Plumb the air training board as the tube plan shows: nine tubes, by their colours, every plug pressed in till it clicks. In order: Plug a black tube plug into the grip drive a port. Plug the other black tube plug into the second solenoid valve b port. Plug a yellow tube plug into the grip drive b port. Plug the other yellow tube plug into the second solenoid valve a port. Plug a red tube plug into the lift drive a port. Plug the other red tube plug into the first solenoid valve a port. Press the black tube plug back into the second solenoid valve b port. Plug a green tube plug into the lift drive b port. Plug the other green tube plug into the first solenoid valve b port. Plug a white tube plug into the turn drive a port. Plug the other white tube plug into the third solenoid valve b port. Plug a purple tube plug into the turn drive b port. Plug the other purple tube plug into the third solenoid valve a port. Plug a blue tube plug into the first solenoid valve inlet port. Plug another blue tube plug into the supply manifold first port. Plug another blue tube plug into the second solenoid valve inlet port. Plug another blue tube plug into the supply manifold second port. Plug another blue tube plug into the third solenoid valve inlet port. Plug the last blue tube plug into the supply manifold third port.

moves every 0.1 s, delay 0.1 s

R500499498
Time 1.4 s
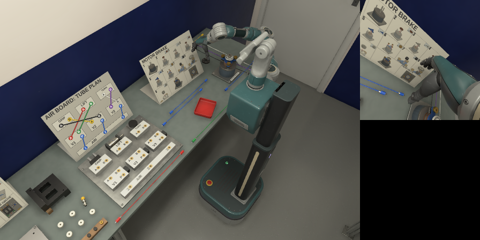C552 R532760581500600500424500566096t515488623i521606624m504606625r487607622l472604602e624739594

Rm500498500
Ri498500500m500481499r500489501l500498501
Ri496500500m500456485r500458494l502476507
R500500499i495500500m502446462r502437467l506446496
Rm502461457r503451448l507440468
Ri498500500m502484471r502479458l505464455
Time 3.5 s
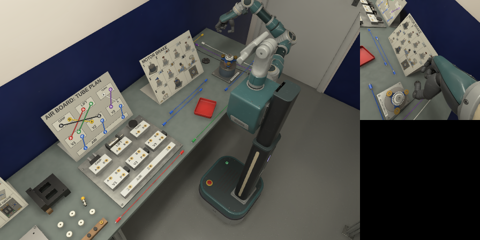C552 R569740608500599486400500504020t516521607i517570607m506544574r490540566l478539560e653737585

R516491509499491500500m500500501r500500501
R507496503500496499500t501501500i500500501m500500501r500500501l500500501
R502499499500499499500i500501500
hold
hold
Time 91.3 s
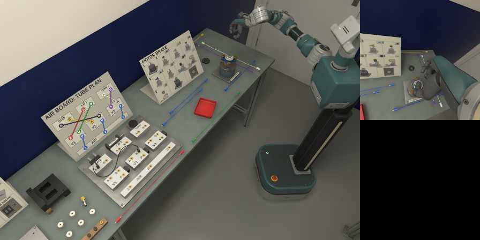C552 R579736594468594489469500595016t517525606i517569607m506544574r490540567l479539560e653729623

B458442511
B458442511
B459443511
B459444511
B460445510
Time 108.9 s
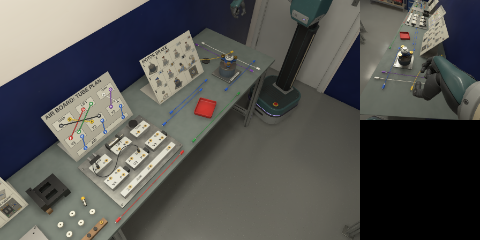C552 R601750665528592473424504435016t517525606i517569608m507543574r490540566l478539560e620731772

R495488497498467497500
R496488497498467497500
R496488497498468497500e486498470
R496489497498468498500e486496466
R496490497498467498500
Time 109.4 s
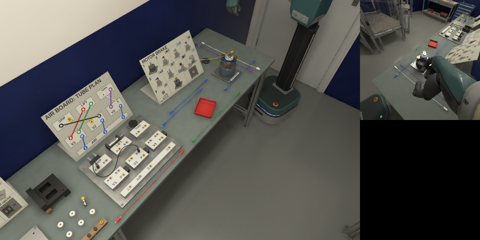C552 R598744664545589491473504404016t517525606i517569608m507543574r490540566l478539560e614731761

R497499496499467497500
R497513496499467497500
R497534497499472498500
R498553498499479499500e496519480
R500565500500488499500
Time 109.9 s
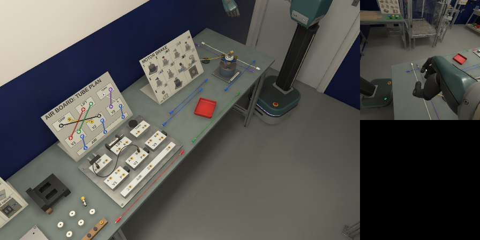C552 R595748663547587515529501404016t517525606i517569608m507543574r490540566l478539560e608734741

R501569501500495500500
R501570500
R501569500e503526502
R502567500
R502564500
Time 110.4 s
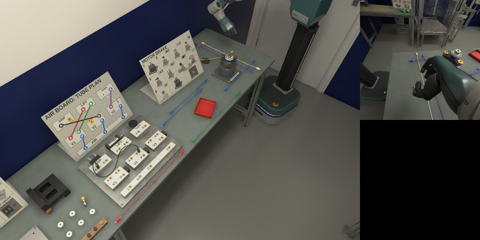C552 R594783664546586520540500408016t517525606i517569608m507543574r490540566l478539560e608747740

R502555500
R501543500
R501527500
R501512500
hold
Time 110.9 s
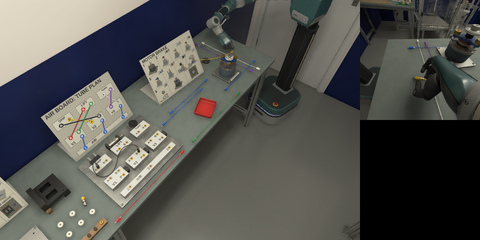C552 R594809664546586520540500408016t517525606i517569608m507543574r490540566l478539560e610758738

hold
hold
hold
R504502497500495500500
R506507495500490500500e498500482
R507511492500486500500
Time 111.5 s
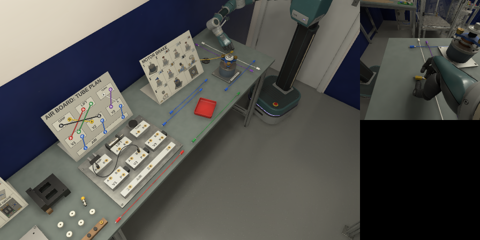C552 R595810663545587521544499410016t517525606i517569608m507543574r490540566l478539560e610759737

R507512492500486500500
R506515494501490500500
R504518498501494501500
R503517500
R502513500
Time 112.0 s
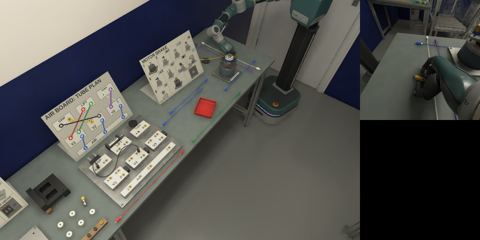C552 R597818661540586530559500419016t517525606i517569608m507543574r490540566l478539560e610761727

R501507500
R501503500500500500500
hold
hold
Rt499499501i499501500
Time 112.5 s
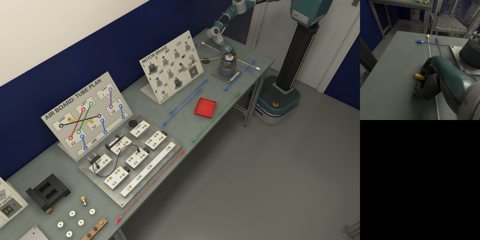C552 R597820661540587529559499419016t518525606i518569607m507543574r490540566l478539560e611762725

Rt500503501i500496501
Rt500504500i500495500
hold
Rt499503500i500495500
hold
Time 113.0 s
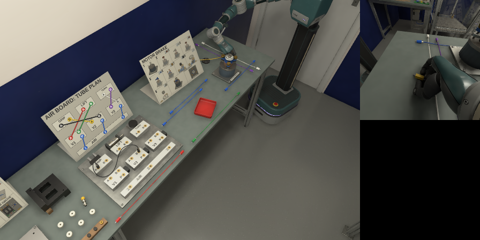C552 R597820661540587529559499419010t518528606i518564607m507543574r490540566l478539560e611762725

Rt499502500i500496500
Rt500503500i501495500
hold
Rt500503500i501496500
Rt499500500i500499500
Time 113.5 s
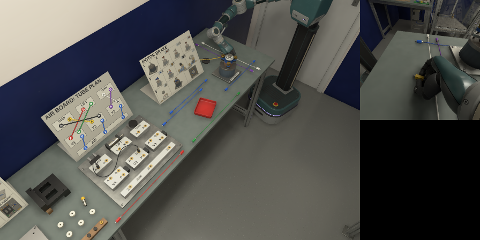C552 R597820661540587529559499419004t518532606i519558608m507543574r490540566l478539560e611762725

Rt500507497i501493496m500500498r500501498l501501498
Rt501513494i502488493m500500497r500500497
Rt501515493i502486492m500500497l501500497
Rt501515492i503486492m500500497r500500497l501500497
Rm500500497
R502501501t501515492m500500497r500500497l500500498
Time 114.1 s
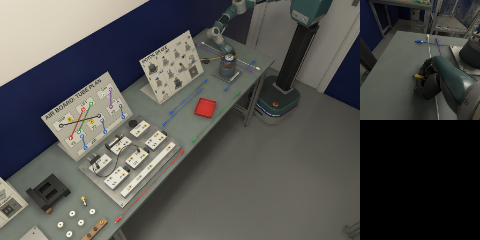C552 R597820661540587529559500419001t518534606i520557607m507543570r490540563l479539556e611762725

R501500501m500500497r500500497l500500498
R501497501
R502493501i503485492m500500497r500501497l500501498
R502489500m500500497l500501498
R502487500t501510495i502490495r500501498l500501498
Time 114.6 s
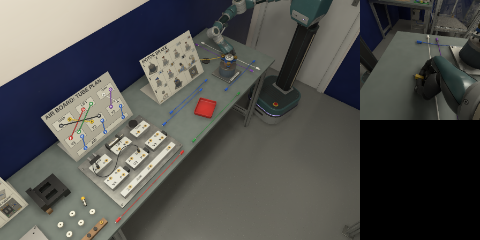C552 R597819661540586530559500419001t518534606i519556607m507543566r490540559l479540553e610762726

R501485500t500507497i501493497m500501498r500501498
R501481500i501493496l500501499
R502474499m500502499r500501499
R502466500r500502499e496484504
R502456500500500501500e495479506
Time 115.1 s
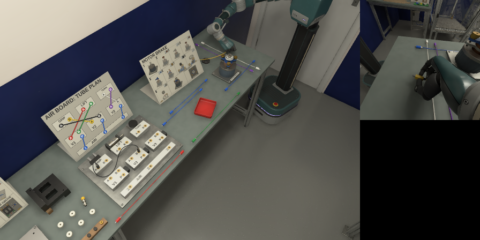C552 R597811661540587530559500419002t518534607i518556608m507545563r490542556l478542551e609759728

R502449500499501503500e495478509
R502445500497502506500e496478514
R503444501496503509500e498477519
R503445501494503513500e499475521
R504447501493504515500e501476523
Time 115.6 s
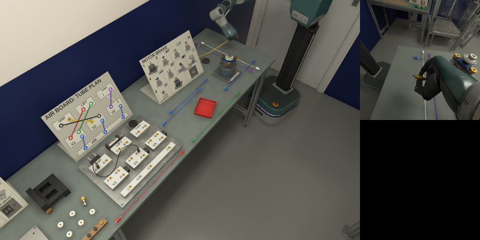C552 R597785661534591526557502418002t517534607i518556608m507545562r490543556l478542551e607747735

R504448501493505516500e502476522
R504448501493505516500
R504448500492505517500
R504449500492505517500
R504449501493505517500
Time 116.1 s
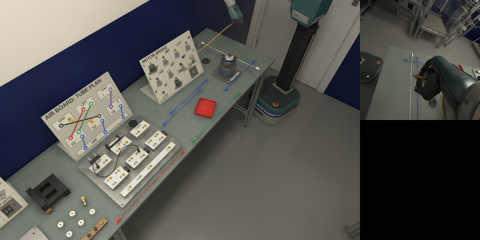C552 R597758661507599512549507413002t517534607i518556608m507545562r490543556l478542551e608735746

R504449501493504517500
R505449501493504517500e504478507
R506450500493504516500e505478508
R507451498492505516500
R510453494492505517500
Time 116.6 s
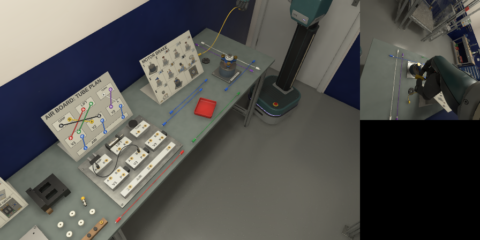C552 R598732661478597499539508408002t517534607i518556608m507545562r490543556l478542551e610724750

R515457487493505517500
R521462480493504517500
R527469471493504516500
R532476465494504515500
R536485460495503512500e501479470
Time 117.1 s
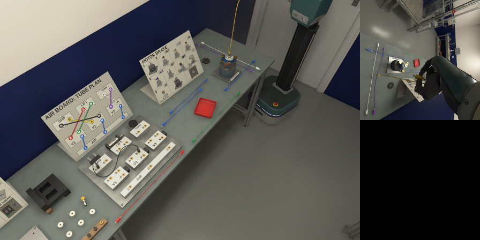C552 R604711653450586490529506404002t517534607i518556608m507545562r490543556l478542551e611713745

R537492458495503510500e503479468
R537498458496502509500
R537500458497502508500
R537501458497502508500
R537501458496502508500
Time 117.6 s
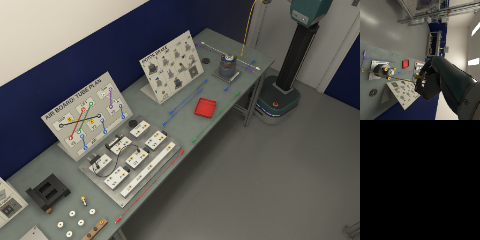C552 R622707631434574487523503403002t517534607i518556608m507545562r490543556l478542551e613703726

R537501459496502508500
R534501462497502507500e517483460
R528500469497501506500
R520499478498501504500t501508496
R511500489499500502500t501507496
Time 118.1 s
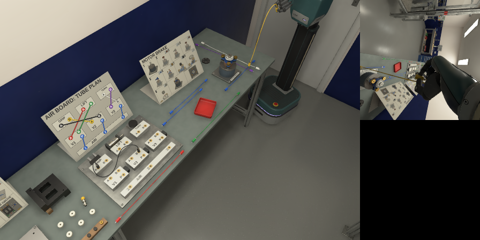C552 R638707611425565486519501402002t517534607i518556608m507545562r490543556l478542551e621694704

hold
hold
hold
hold
hold
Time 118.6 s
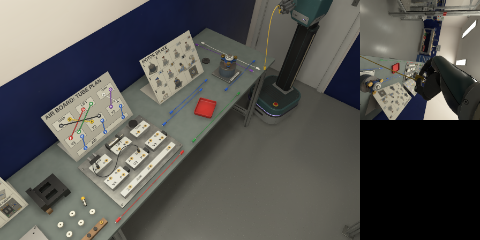C552 R640707608424563485519500402002t518534606i518556608m507545562r490543556l478542551e622693701

hold
hold
hold
hold
hold
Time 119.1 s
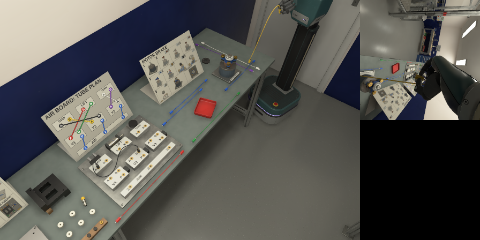C552 R640707608424563485519500402002t518534606i518556608m507545562r490543556l478542551e622693701

hold
hold
hold
B499501499
B497507496
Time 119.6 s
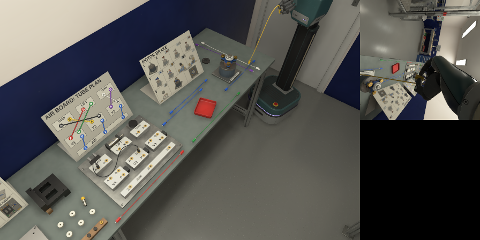C552 R640707608424563485519500402002t518534606i518556608m507545562r490543556l478542551e622693701

B492517491
B487529485
B482539480
B479547476
B476554472
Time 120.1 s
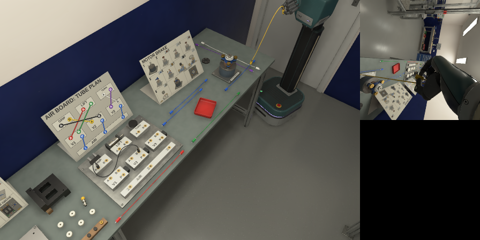C552 R647707606423563488515500401002t518534606i518556608m507545562r490543556l478542551e633693699

B474559469
B473562467
B472563467
B473562467
B474559468
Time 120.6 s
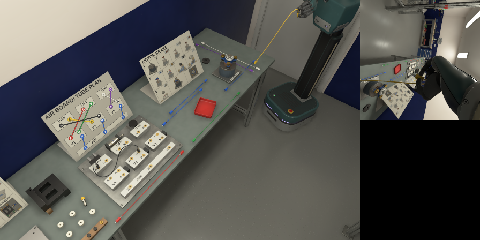C552 R665707598423563497504500400002t518534606i518556608m507545562r490543556l478542551e661693693

B476554471
B479547475
B482539479
B486530484
B491519490
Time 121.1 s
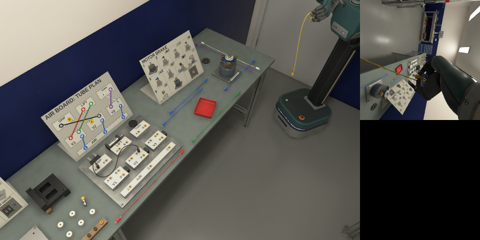C552 R680707589423563505494500400002t518534606i518556608m507545562r490543556l478542551e685693684

B497508495
B501502499
B504503500
B507506499
B510510498
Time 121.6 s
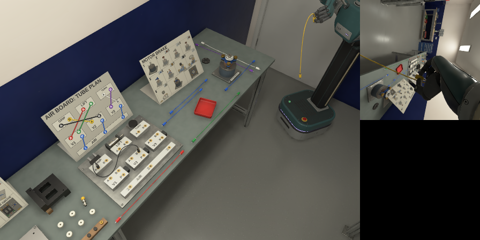C552 R682707588423563506492500400002t518534606i518556608m507545562r490543556l478542551e689693682

B513513498
B516516498
B519518497
B522520496
B525523496
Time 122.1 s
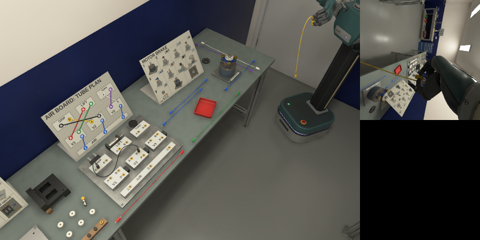C552 R677707579423563507492500400002t518534606i518556608m507545562r490543556l478542551e685693673

B527525496
B530528495
B533530495
B536532494
B538534494
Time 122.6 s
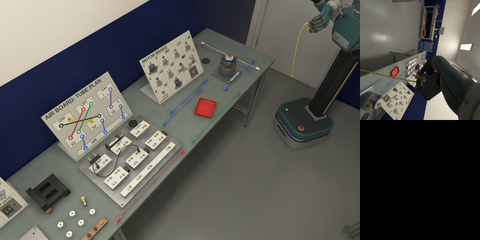C552 R667707564423563508490500401002t518534606i518556608m507545562r490543556l478542551e677693658

B540537493
B542539493
B544541493
B546542493
B548544493
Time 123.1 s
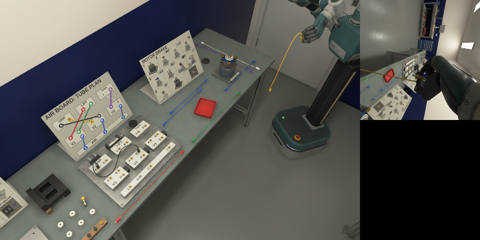C552 R652707541423563510488500401002t518534606i518556608m507545562r490543556l478542551e664693635

B550546492
B552547492
B553548491
B554549492
B555551491
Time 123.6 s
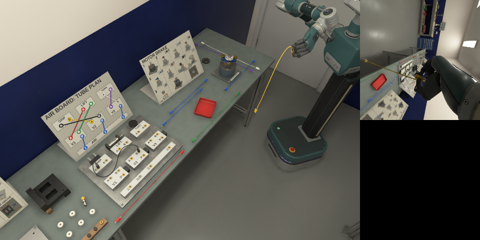C552 R632707514423563512485500401002t518534606i518556608m507545562r490543556l478542551e647693607

B557552491
B557552491
B558553491
B558553491
B559553490
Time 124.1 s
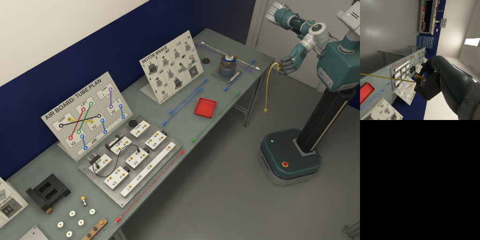C552 R609707484424563514482500402002t518534606i518556608m507545562r490543556l478542551e627693577

B559553491
B559554491
B559554491
B558553490
B558553491
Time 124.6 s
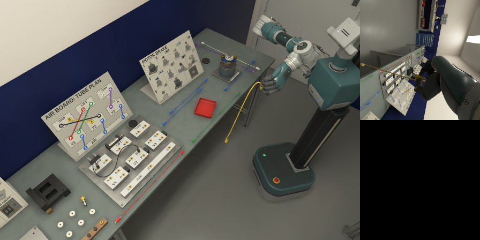C552 R584707453424563517478500402002t518534606i518556608m507545562r490543556l478542551e605693546

B557552491
B557552491
B555550491
B554550491
B553548492
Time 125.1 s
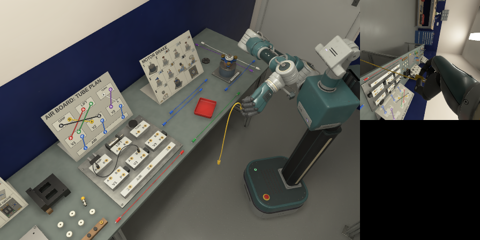C552 R559707425425563520475500403002t518534606i518556608m507545562r490543556l478542551e583693516

B552547492
B550546492
B548544492
B547543493
B545541493
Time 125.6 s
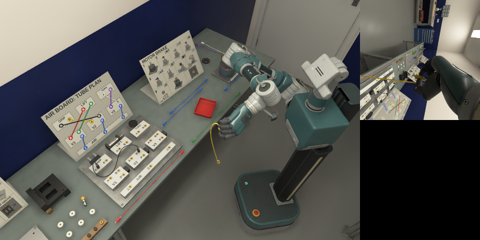C552 R536707400426563522472500404002t518534606i518556608m507545562r490543556l478542551e562693491

B543539493
B540537493
B538535494
B535532494
B533530495
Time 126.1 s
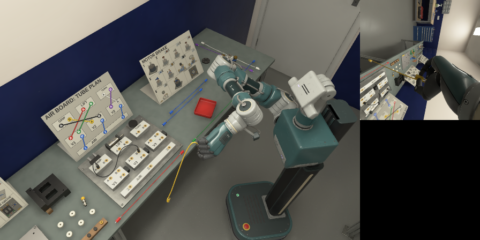C552 R516707379426563524470500405002t518534606i518556608m507545562r490543556l478542551e545693470

B530528495
B528526496
B525523496
B522520497
B519518497
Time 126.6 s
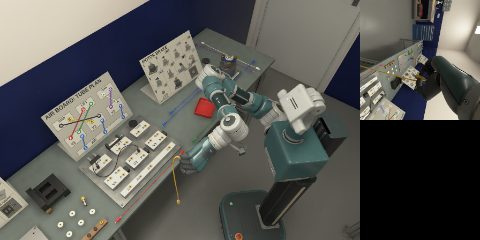C552 R502707365427563525468500405002t518534606i518556608m507545562r490543556l478542551e532693455

B516515498
B513512498
B510509498
B508507498
B505504499
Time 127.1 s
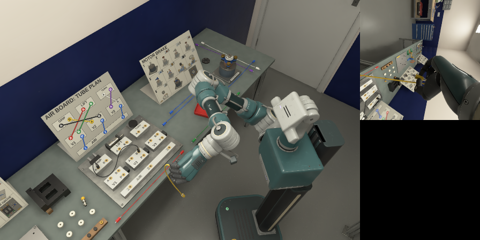C552 R495707358427563525467500405002t518534606i518556608m507545562r490543556l478542551e525693448

hold
hold
hold
hold
hold
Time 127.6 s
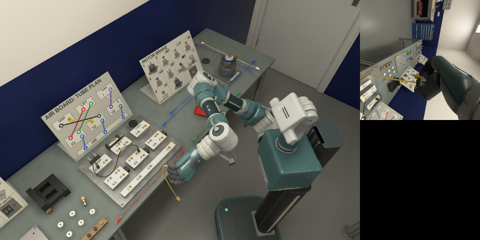C552 R494707358427563526467500406002t518534606i518556608m507545562r490543556l478542551e524693447

hold
hold
hold
hold
hold
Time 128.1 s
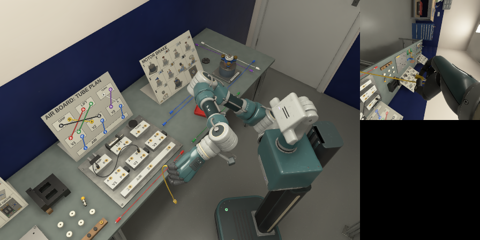C552 R493707358427563526467500406002t518534606i518556608m507545562r490543556l478542551e524693447

hold
hold
hold
hold
hold
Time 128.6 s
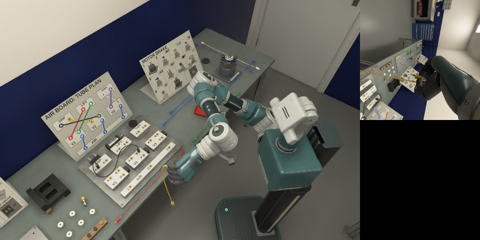C552 R493707358427563526467500405002t518534606i518556608m507545562r490543556l478542551e524693447

hold
hold
hold
hold
hold
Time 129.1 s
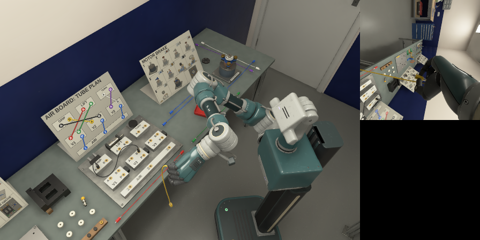C552 R493707358427563526467500406002t518534606i518556608m507545562r490543556l478542551e524693447

hold
hold
hold
hold
hold
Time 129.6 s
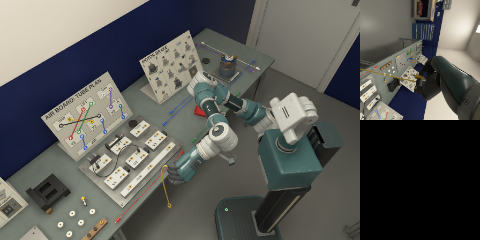C552 R493707358427563526467500406002t518534606i518556608m507545562r490543556l478542551e524693447

hold
hold
hold
hold
hold
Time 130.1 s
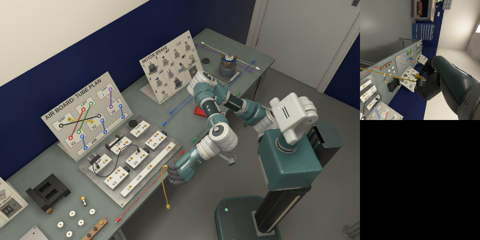C552 R493707358427563526467500406002t518534606i518556608m507545562r490543556l478542551e524693447

hold
hold
hold
hold
hold
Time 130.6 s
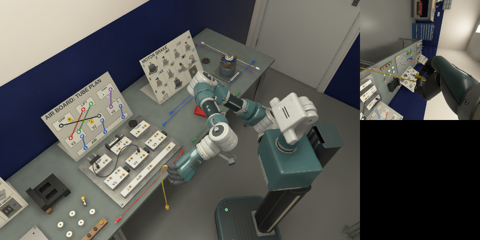C552 R493707358427563526467500406002t518534606i518556608m507545562r490543556l478542551e524693447

hold
hold
hold
hold
R501513499
